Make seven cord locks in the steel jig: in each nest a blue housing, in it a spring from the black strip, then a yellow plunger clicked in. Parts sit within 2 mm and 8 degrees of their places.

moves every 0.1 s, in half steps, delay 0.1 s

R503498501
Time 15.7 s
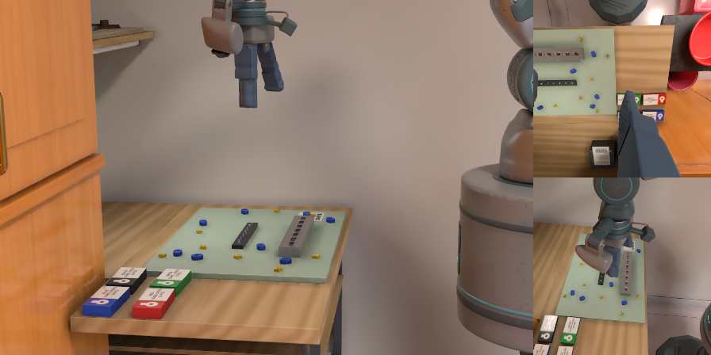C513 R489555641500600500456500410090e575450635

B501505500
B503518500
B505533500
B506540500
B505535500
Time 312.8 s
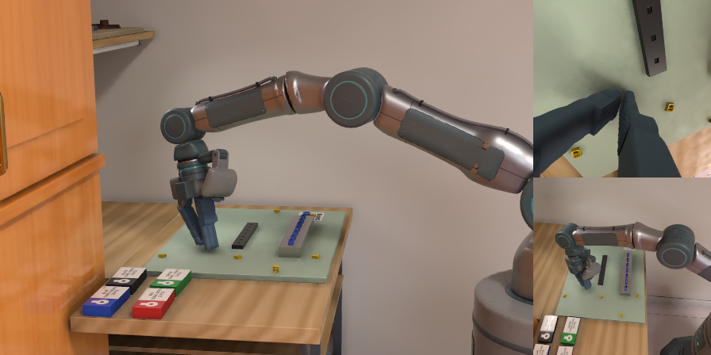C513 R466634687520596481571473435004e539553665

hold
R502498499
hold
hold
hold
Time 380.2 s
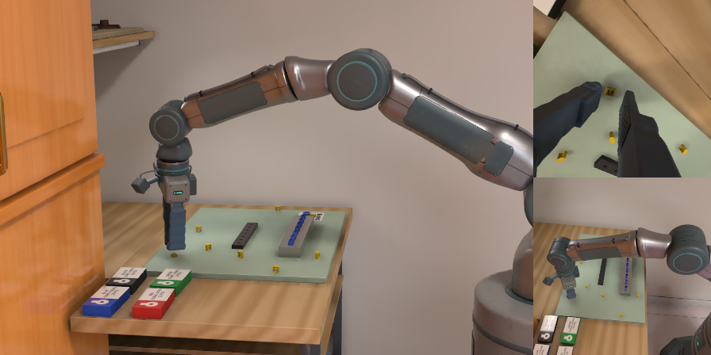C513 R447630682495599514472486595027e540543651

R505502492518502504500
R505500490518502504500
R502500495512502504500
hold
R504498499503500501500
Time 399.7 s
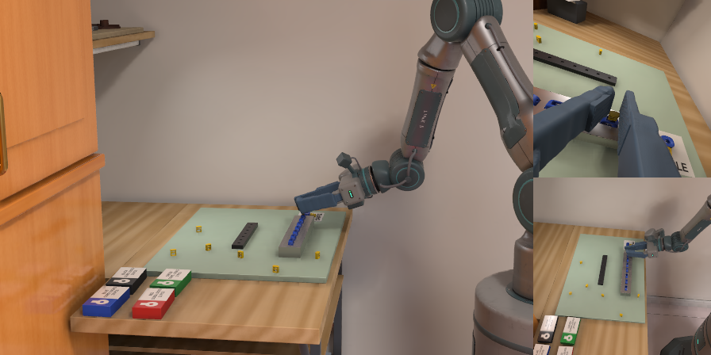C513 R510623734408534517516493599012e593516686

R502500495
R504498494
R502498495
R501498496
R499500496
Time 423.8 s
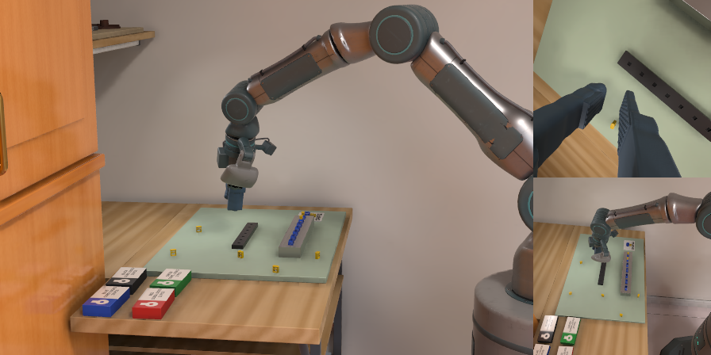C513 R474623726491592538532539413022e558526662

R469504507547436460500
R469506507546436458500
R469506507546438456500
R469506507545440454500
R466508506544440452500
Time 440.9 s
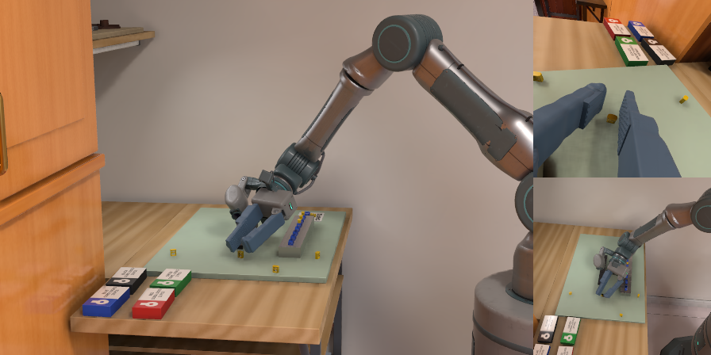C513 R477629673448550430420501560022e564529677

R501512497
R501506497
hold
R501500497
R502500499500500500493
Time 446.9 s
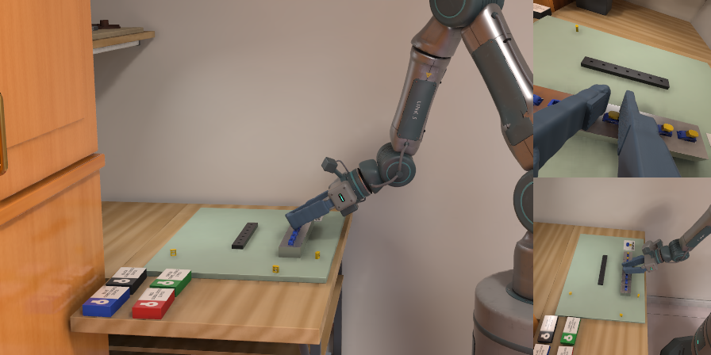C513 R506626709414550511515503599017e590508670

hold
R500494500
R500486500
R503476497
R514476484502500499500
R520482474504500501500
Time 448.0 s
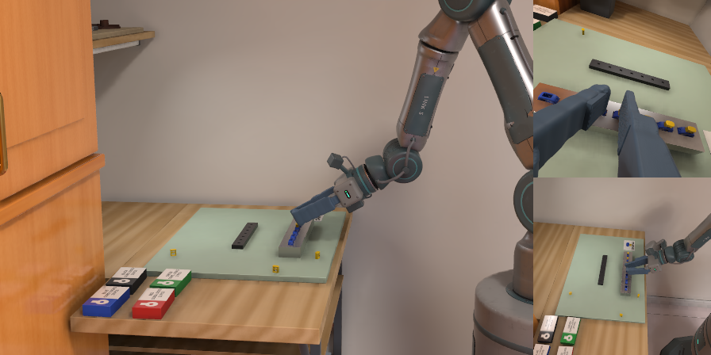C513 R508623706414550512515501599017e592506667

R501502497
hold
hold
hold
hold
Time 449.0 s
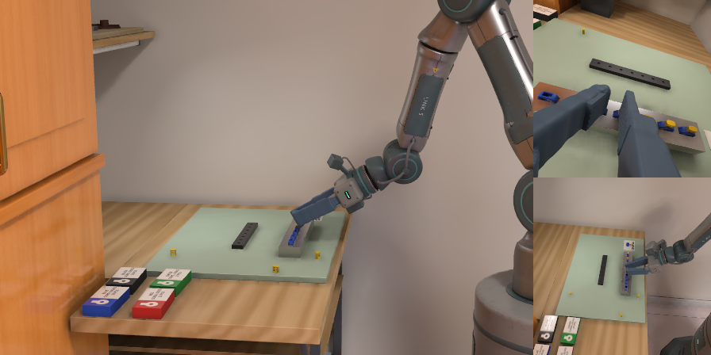C513 R509623705414550512515501599017e593506666

R483484489523470498500
R473486484535454498500
R468488482544440497500
R465492479547432496500
R467494478550430497500
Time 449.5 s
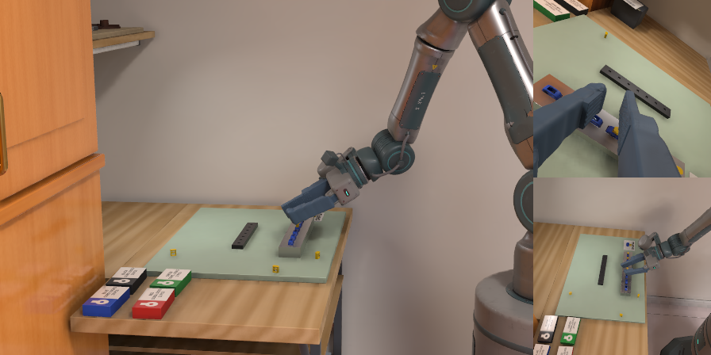C513 R503619703414551496482477596022e593506668

R467496478552428498500
R467496478552428498500
R467500480552428498500
R469500479553428500500
R472502482553428500500
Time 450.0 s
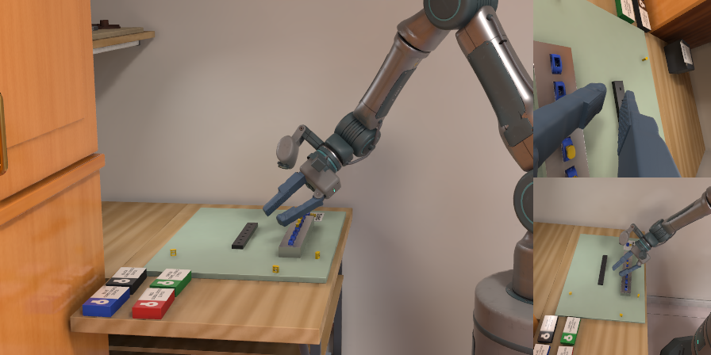C513 R493619697430563467429440537022e585511671

R470500483552428498500
R470502483552430496500
R471502485552430496500
R472502487552428496500
R473504489552428496500
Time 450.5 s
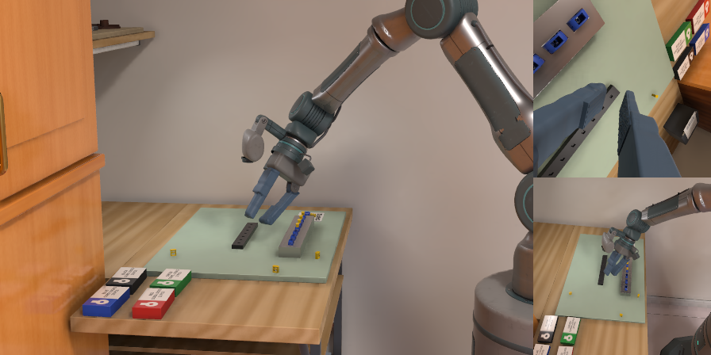C513 R485620693456582464429443457022e575515668

R473504489551428494500
R471504489550428492500
R469504490552428490500
R469504492551428488500
R471504491550428484500
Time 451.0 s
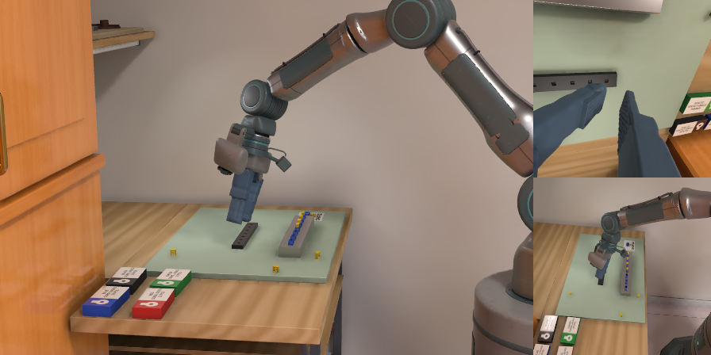C513 R476622691480597486477481405022e565519660

R469504492549430482500
R468504493551430482500
R468504494550430480500
R468504494549430476500
R466504495550432474500
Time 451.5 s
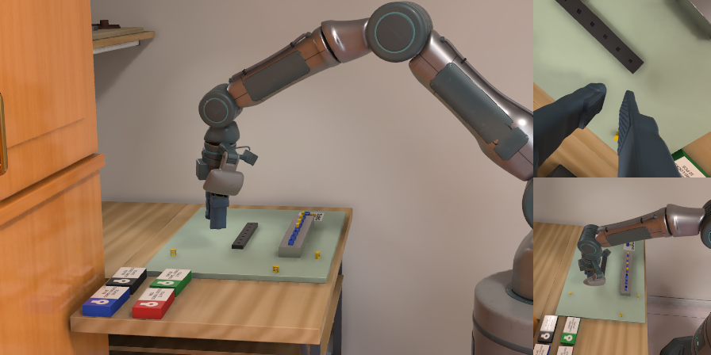C513 R468624689495597523542523412022e554524649

R466504493551432471500
R463504492551434469500
R464506494552434467500
R464506494552436467500
R463506492551438465500
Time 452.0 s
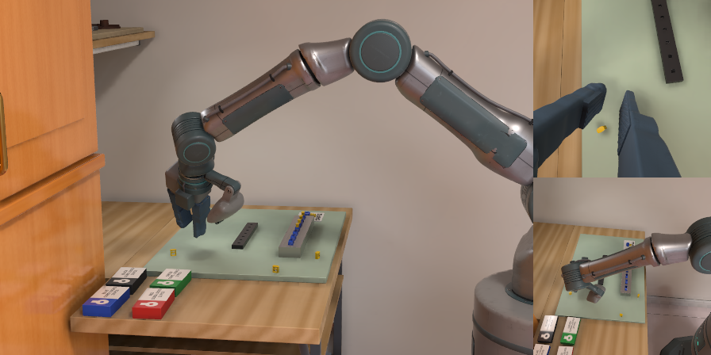C513 R458625687495581559587533462022e547531639

R463508492550440463500
R468510493545450467500
R475508494535462474500
R484504497524474483500
R493502498516484490500
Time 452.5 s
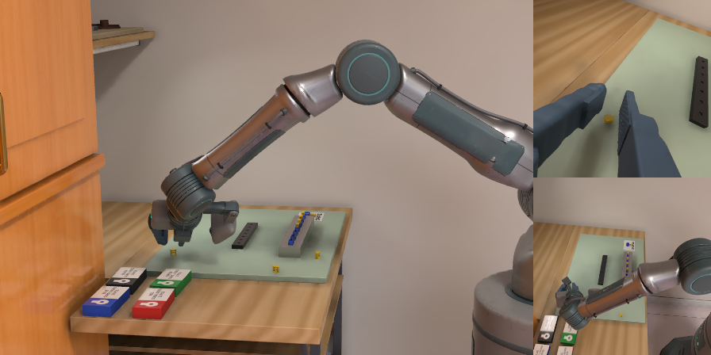C513 R448628685480553582598505521022e540539631

R499502498507492495500
R502500499502498499500
hold
R503496501
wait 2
R503496503
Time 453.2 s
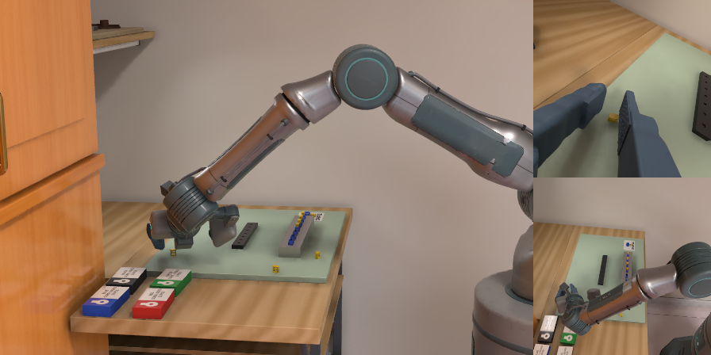C513 R448629684477550583597501526022e539540630

R504496505
hold
hold
hold
R504504501500500500495
R504510501
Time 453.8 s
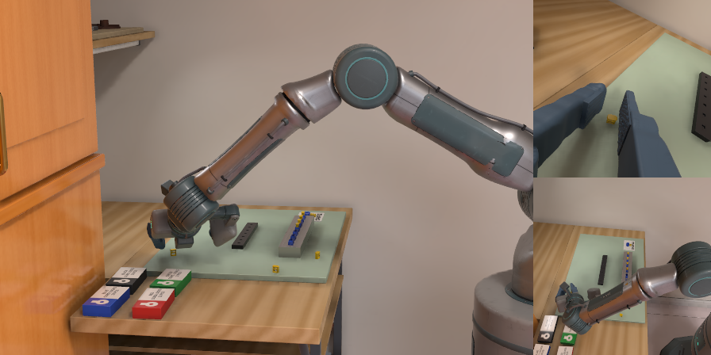C513 R448629685477550583597501526022e539540631

R503510501500498500500
R501506502
R503502501
hold
hold
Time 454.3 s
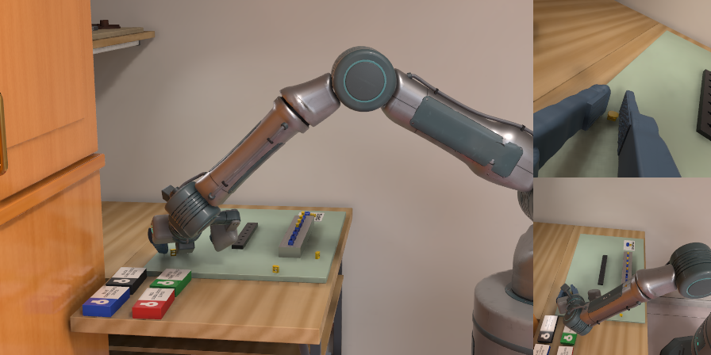C513 R448632685476550583596501527017e539541631

R503498501500500500493
hold
hold
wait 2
R502494499500500500497
R502490499
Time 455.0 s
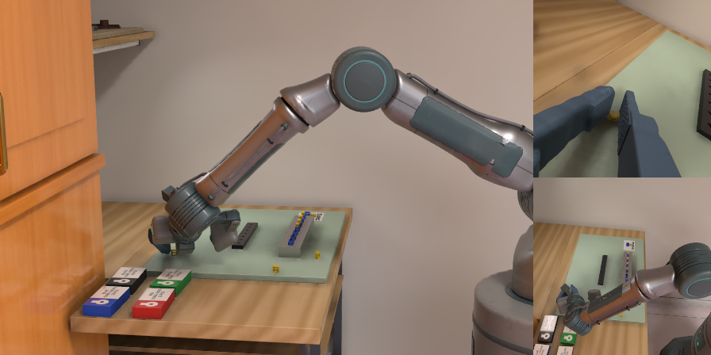C513 R448632685476550583596501527012e539541631

R503484501
R503478501
R503478501
R503480501
R503488501
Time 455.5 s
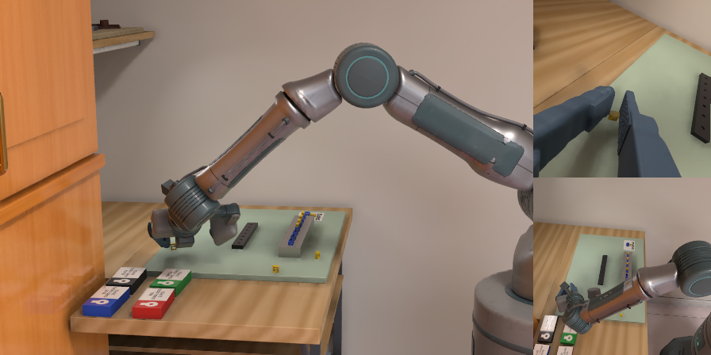C513 R448628685476550583596501527012e540539631

hold
hold
hold
hold
R511492502488512509500
R520490503476526517500
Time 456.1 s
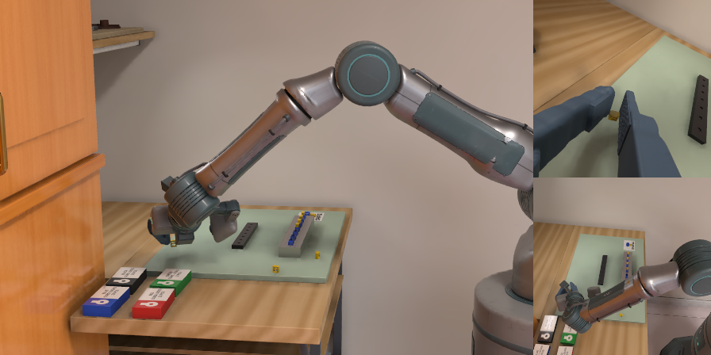C513 R448627685478552583597503524012e541538631

R530486506466540525500
R537490508458552530500
R539490509450558533500
R541492507448562533500
R540492505448564532500
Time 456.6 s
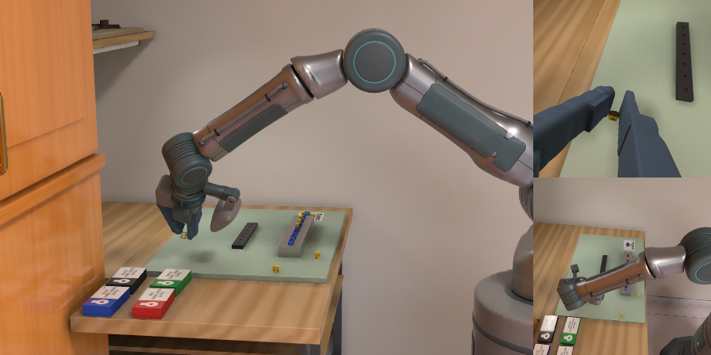C513 R457625687495578563591529471012e545532638

R539494503447564530500
R537494504446566528500
R537494504446566526500
R537494504446566522500
R537492502445568520500
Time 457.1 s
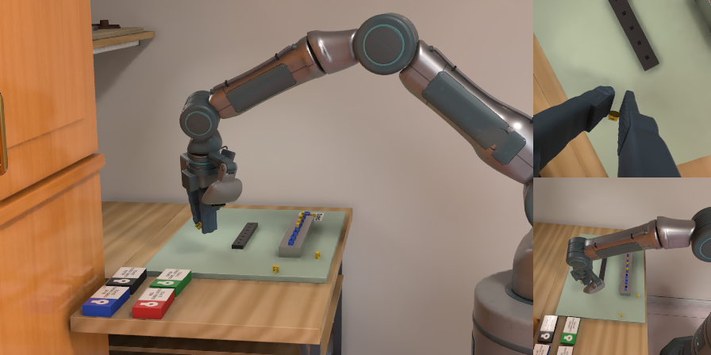C513 R466624687499598520548518414012e553526650

R537494502445568518500
R535494502444568516500
R535494502445568511500
R532494501444568510500
R532492501443568508500
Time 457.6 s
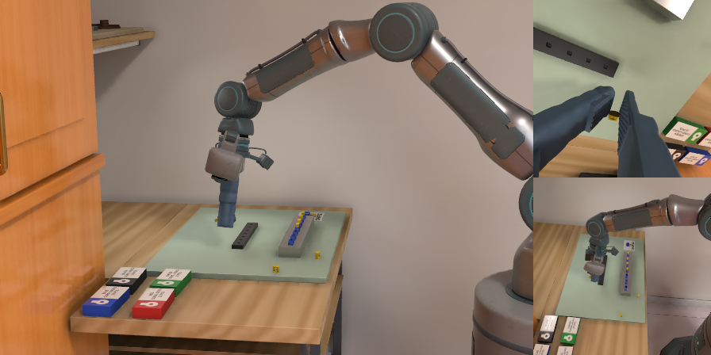C513 R474623688487597479493478403012e560523661

R530492502444568505500
R529492504444568503500
R529492504444568503500
R529492504443568501500
R527492505443566501500
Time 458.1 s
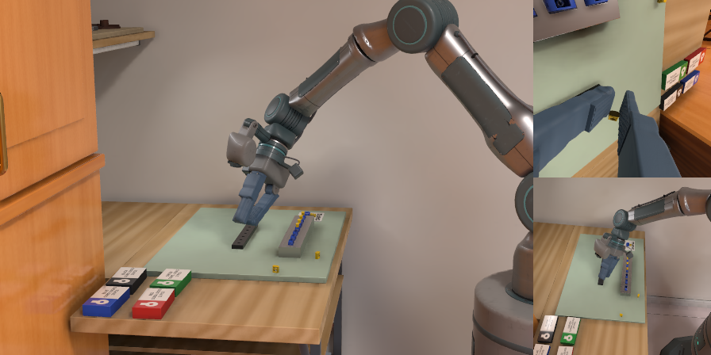C513 R482621689459576450444436448012e570520672

R526492508442566499500
R526492508442566499500
R527494509442566499500
R527494511444566497500
R529496511444566497500
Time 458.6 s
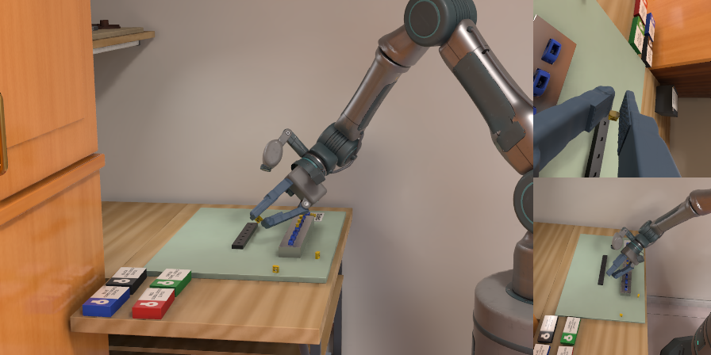C513 R490620693425547454436431534012e581517678

R530496513444566497500
R531498514444568499500
R534498518446570498500
R537502519446570498500
R538504518449568499500
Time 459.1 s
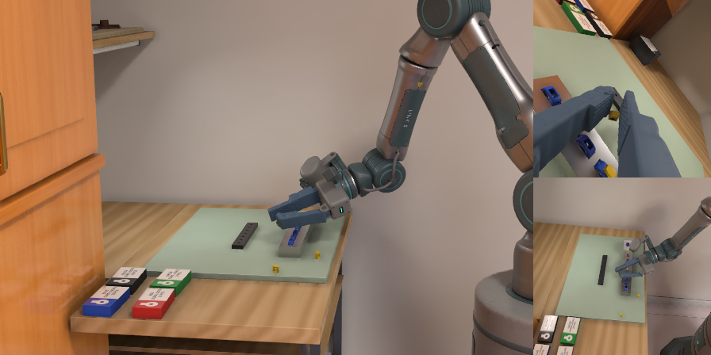C513 R497620697407533484471461588012e585514676

R536506517458560500500
R530506513468548501500
R520506508478534499500
R513504506487520500500
R507502502496510499500
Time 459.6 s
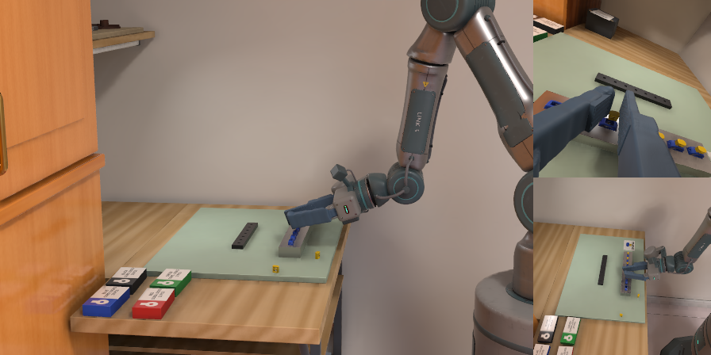C513 R505622701407533516514492599012e586510670

hold
hold
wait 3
R499498498
R497498497
hold
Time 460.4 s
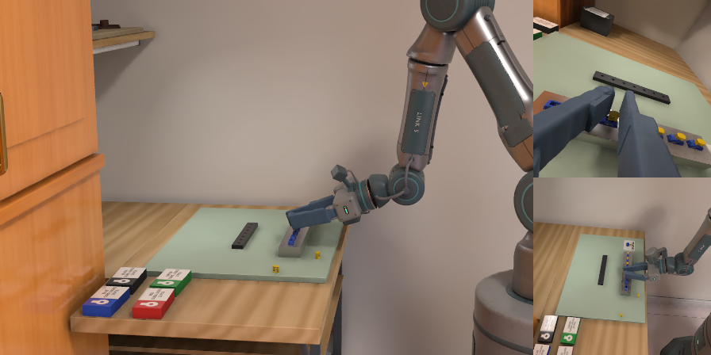C513 R505623701408534518517493598012e585510670

hold
hold
R503500497500498500500
R503502497
R503502497
R505500496
